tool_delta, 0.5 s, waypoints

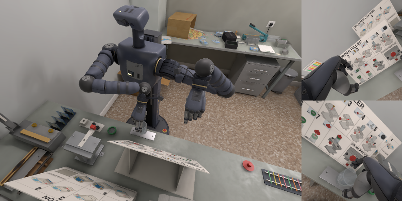R -51 705 487, 0 100 1, -30 1 -95, 76, tips 15 1 124, 24 92 126, 6 92 125, -10 40 66, -21 39 59. L 165 500 388, -1 100 0, 32 0 95, 29, tips 15 -17 124, 15 -77 125, 6 -43 74, -10 -41 66, -22 -39 59. Base. Camera 811, 0 72 70, 100 0 0

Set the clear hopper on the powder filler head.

R500500522500500500499t500500501i500500500m500500500r500500501l501500500 L500501500500500500501t500500500i500500500m500500500r500500500l501500500
